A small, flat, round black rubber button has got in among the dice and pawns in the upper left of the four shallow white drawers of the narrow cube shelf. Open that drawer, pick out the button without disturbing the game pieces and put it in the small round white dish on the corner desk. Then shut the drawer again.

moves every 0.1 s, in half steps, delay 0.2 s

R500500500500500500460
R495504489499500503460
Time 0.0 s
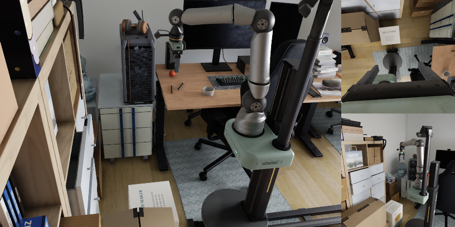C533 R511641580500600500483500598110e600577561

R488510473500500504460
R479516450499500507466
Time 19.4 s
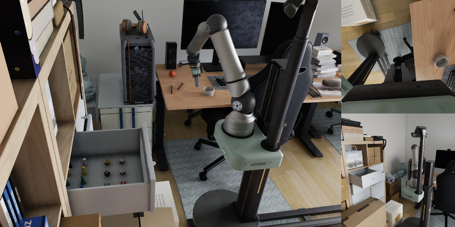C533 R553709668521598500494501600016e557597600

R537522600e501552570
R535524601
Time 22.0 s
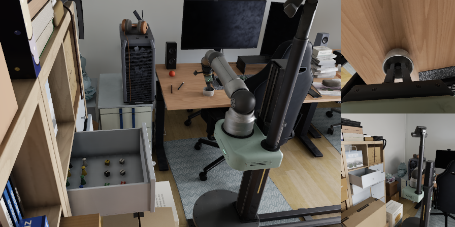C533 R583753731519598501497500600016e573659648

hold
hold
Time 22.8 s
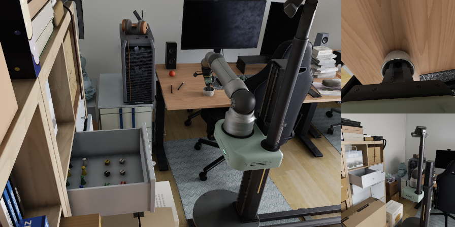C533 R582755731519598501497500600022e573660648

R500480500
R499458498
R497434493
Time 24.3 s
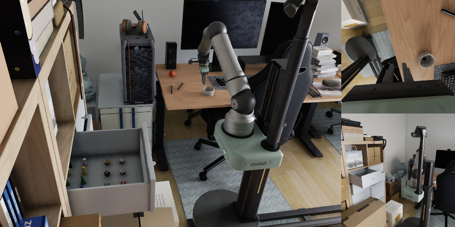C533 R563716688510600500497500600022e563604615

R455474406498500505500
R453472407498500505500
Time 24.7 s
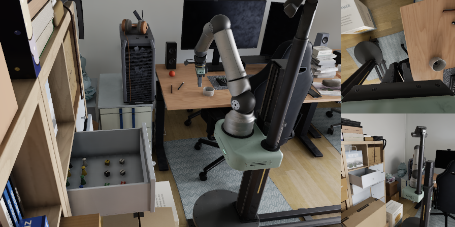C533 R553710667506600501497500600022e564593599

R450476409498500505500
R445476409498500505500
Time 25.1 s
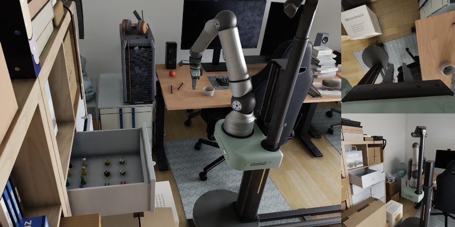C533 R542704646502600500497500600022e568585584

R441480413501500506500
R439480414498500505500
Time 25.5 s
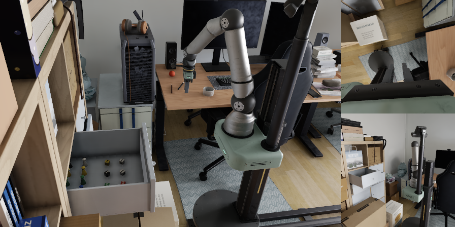C533 R528700626497600500497500600022e572581573

R435482415498498505500
R435482415499498507500
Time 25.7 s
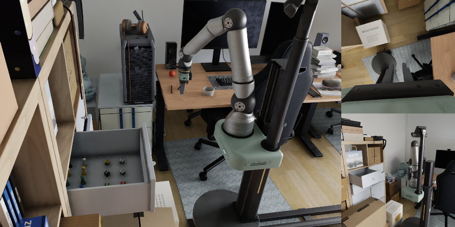C533 R521697617495600500497500600022e574580569

R436482413499500507500
R440482411499500507500
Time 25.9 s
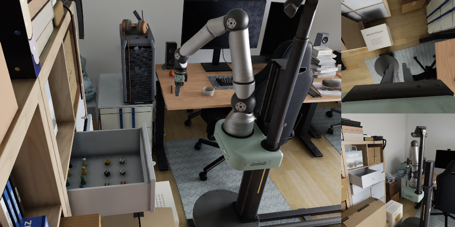C533 R514695607493600500496500600022e575579566

R443484409499500507500
R452484405500498509500
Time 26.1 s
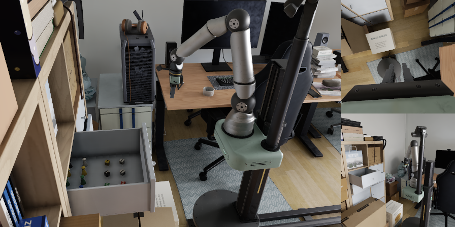C533 R507693597491600500496500600022e575579564

R458484403499498512500
R463484400498498514500
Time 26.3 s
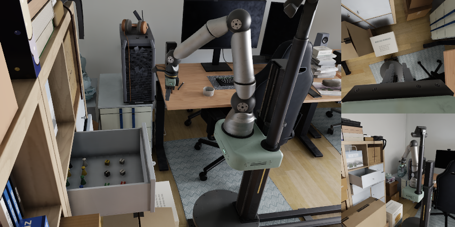C533 R502692586487599500496500600022e576578561

R471484397498498514500
R479486395498498514500
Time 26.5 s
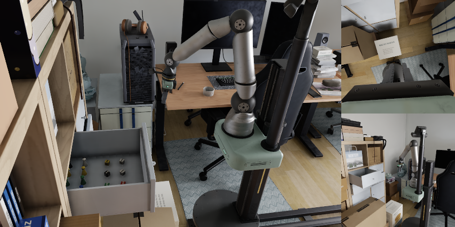C533 R497690575482598499495500600022e579578559

R485488395498498514500
R494488395497496517500
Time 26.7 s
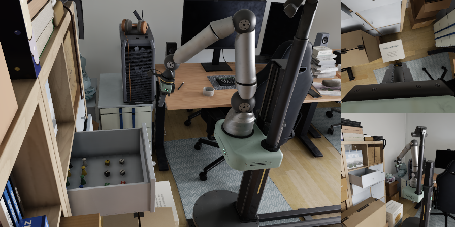C533 R495688563477597498494500600022e581578557

R504488393498496519500
R511488394498496519500
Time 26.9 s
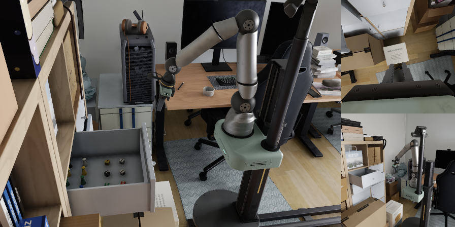C533 R494687551471596497493501600022e584577556

R515490394498496519500
R520492394498496519500
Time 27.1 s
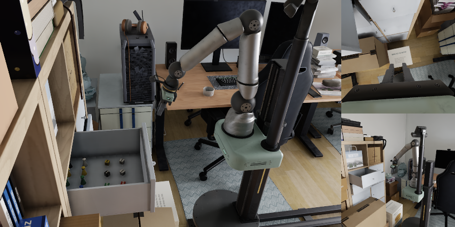C533 R495685539464593496492501600022e588577554

R520490394497496521500
R518492395497496521500
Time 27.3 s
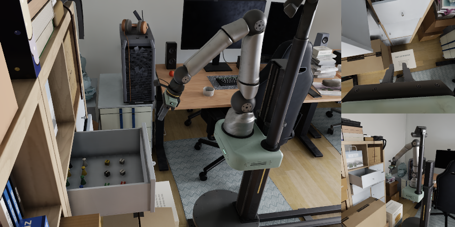C533 R497684527457590495490501599022e591577554

R515494394498496519500
R513498393498498519500
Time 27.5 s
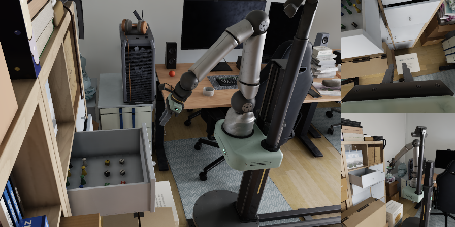C533 R499683516450586493488501599022e592577552

R507498394496498520500
R499500391496496520500
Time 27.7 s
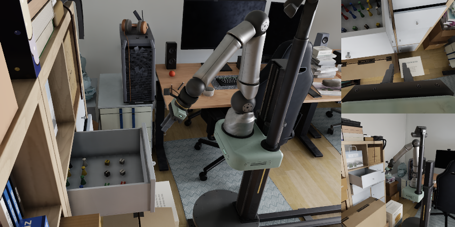C533 R501683504444583492487500599022e589577550

R494502391497496521500
R489506393497496521500
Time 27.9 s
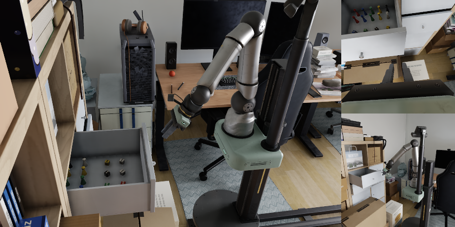C533 R501683492438578490485500599022e583578547

R482506398496496520500
R474506413498498514500
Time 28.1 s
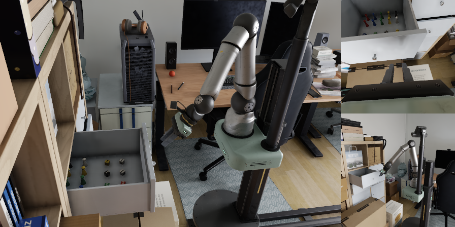C533 R500684479432573489484500599022e575580542

R467504432498498510500
R469500455
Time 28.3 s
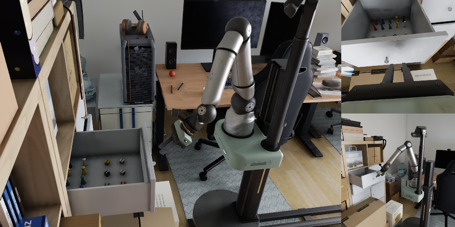C533 R497685469428569488483500598022e567583537

R476500476
R487500491
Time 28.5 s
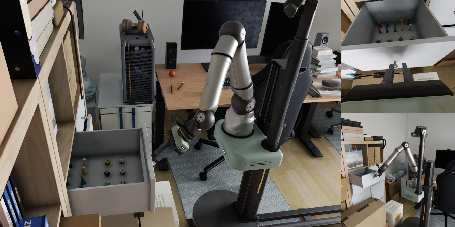C533 R494685464427567487482500598022e563585534

hold
hold
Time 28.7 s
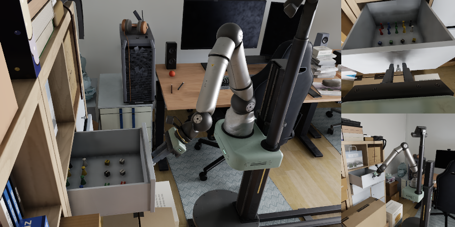C533 R492685462427567487482500598022e562586533

hold
R493500499501500502527
R485500496
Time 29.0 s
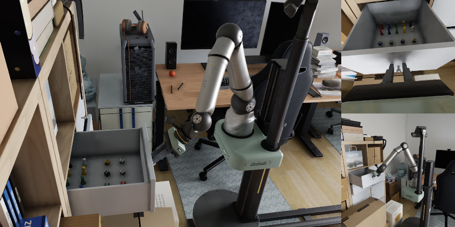C533 R492685462427567487482500598022e562586533

R480500494500502500500
R471500498
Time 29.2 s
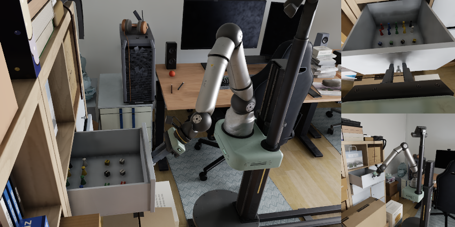C533 R491685462427567487482500598040e561586532

R451500494
R434500490500500500500
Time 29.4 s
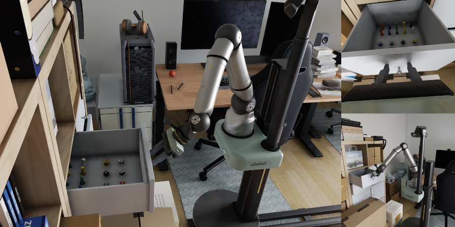C533 R489685461427567487483500598049e559587532

R420500488
R413500487
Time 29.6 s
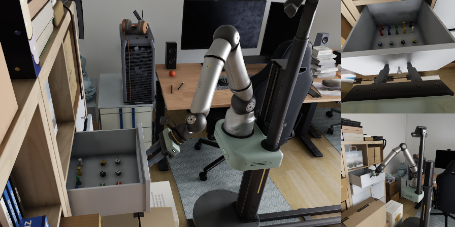C533 R483685460427567487482500598049e555589531

R408500487
R407500485
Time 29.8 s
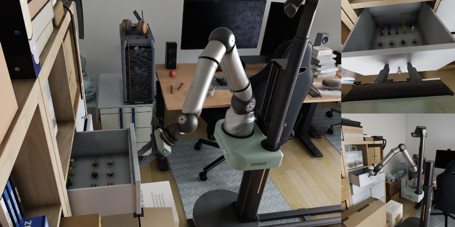C533 R474685459427567487482500598049e550592530

R408500487
R408500487e447544494
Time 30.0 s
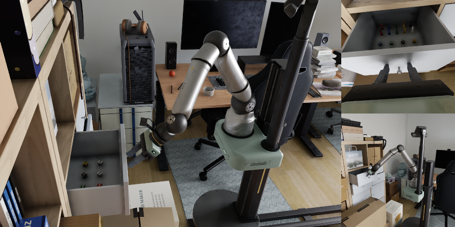C533 R464685457427567487483500598049e545596528

R410500486e444548493
R410500486
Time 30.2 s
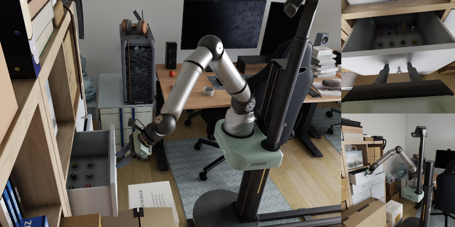C533 R455685455427567487482500598049e539600527

R415500486
R422500487
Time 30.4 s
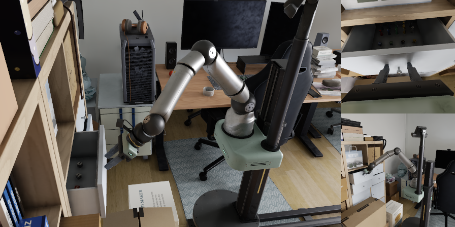C533 R445685454427567487483500598049e533606526

R434500490
R448500493
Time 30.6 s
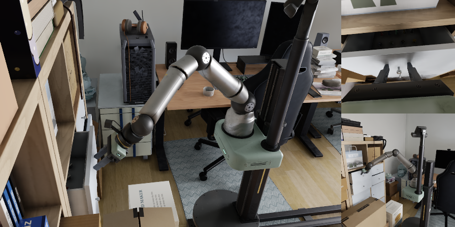C533 R435685452427567487483500598050e528611525

R463500495
R474500496
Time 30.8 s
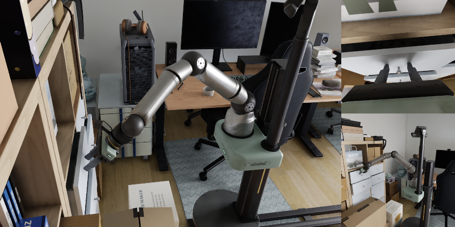C533 R429685451427567487482500598049e525616524

R485500496
R490500498
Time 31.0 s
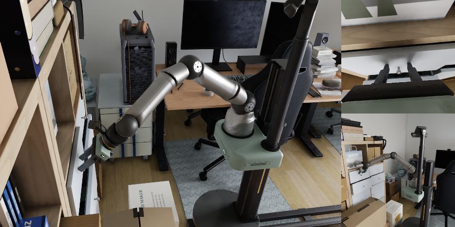C533 R425685450427567487482500598049e524618523

R493500499
R495500498
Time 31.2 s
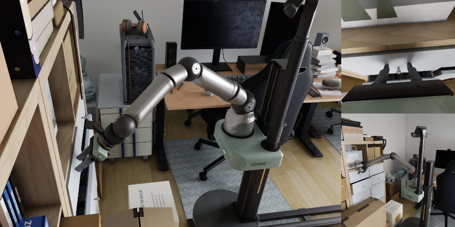C533 R424685450427567487483500598049e523619523

R495500498
hold
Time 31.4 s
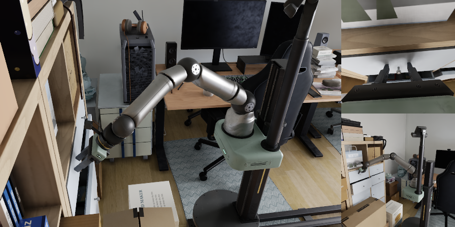C533 R423685450427567487482500598049e523619523

R497500499
R497500499
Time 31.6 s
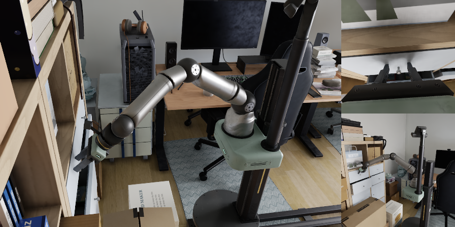C533 R423685450427567487482500598049e523620523

hold
R497500499
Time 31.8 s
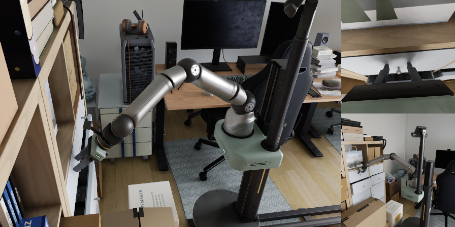C533 R422685450427567487482500598049e523620523

hold
hold
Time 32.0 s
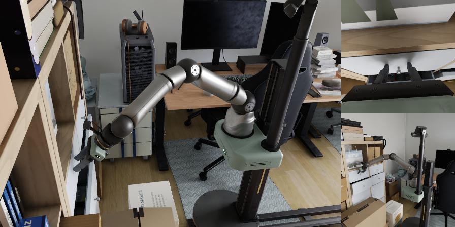C533 R422685450427567487482500598049e523620523

hold
R497500499
R495500498
R495500498
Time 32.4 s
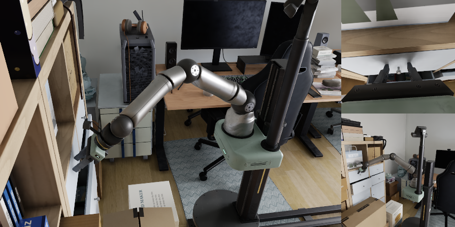C533 R422685450427567487482500598049e523620523

R493500499
R492500497
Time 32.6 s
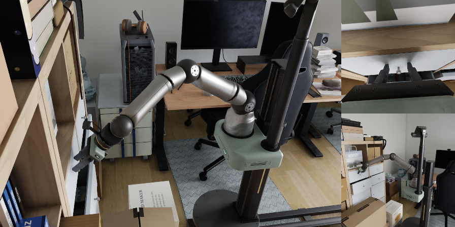C533 R422685450427567487482500598049e522620522

R499500498
hold
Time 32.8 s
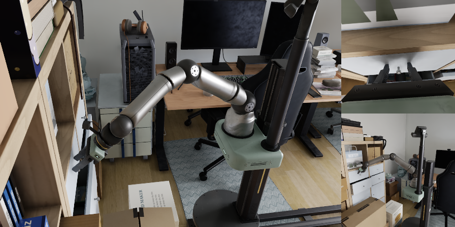C533 R422685450427567487483500598049e522621522

hold
hold
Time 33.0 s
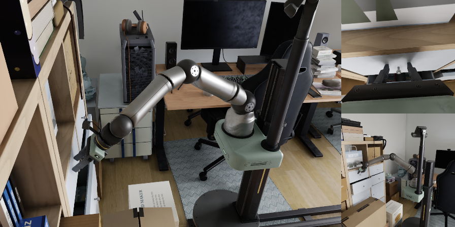C533 R422685450427567487483500598049e522620522

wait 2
R512496501
R528490505
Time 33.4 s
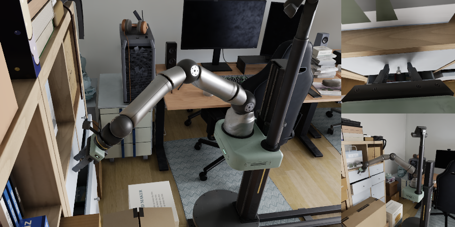C533 R422685450427567487483500598049e522620522

R550482508
R566476510
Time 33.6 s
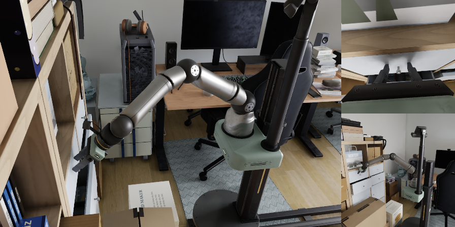C533 R423684450427567487483500598049e524617523

R576472512
R576474514
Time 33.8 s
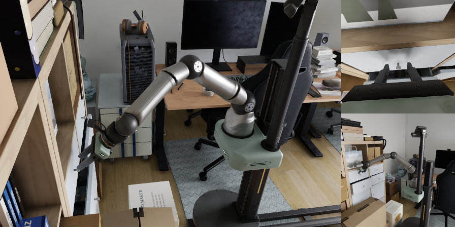C533 R430682451427567487483500598049e529611525

R565478512
R552482509
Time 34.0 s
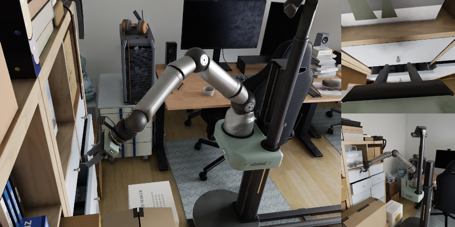C533 R438679453426566487482500598049e535604527

R536488506e519480513
R523492503
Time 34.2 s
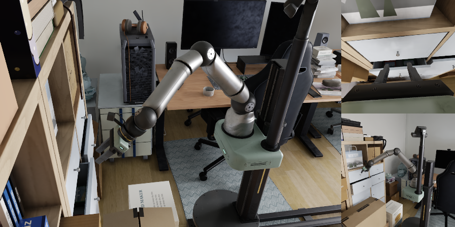C533 R445676454426566487482500598049e539600528

R510498502
hold
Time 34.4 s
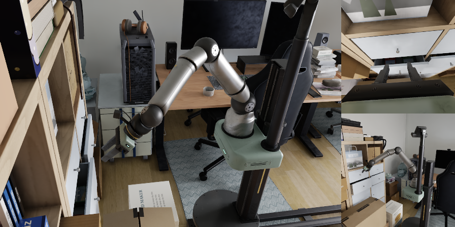C533 R449675455427567487483500598049e540599529

R500500500
hold
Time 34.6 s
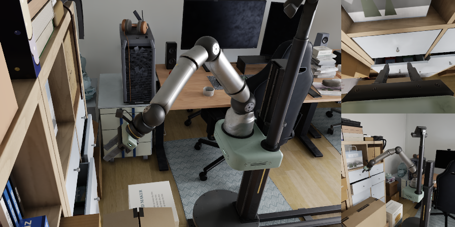C533 R450675455427567487483500598049e541599529

hold
hold
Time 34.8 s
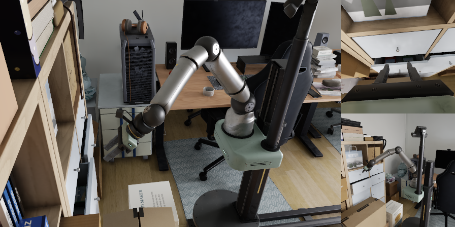C533 R449675455427567487483500598049e541598529

hold
hold
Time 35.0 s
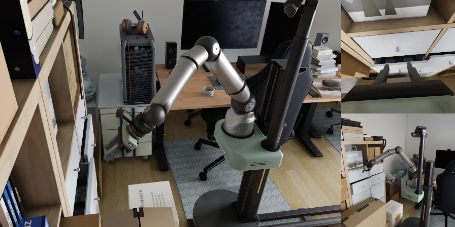C533 R449675455427567487483500598049e541598529

hold
hold
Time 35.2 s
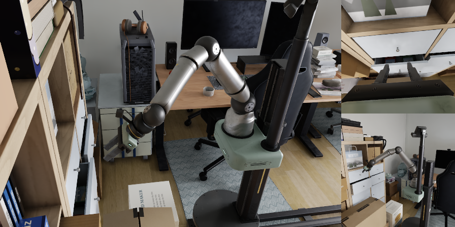C533 R449675455427567487483500598049e541598529

hold
hold
